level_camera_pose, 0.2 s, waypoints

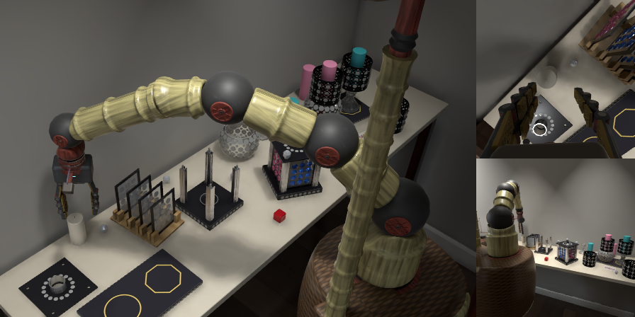R -361 1148 1119, -3 100 7, 99 3 11, 64. Base. Camera 2056, 3 65 76, 100 -5 0
R410787530497600507599503511064 B500500500

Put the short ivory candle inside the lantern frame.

R407788531496600508597502523064 B501500500
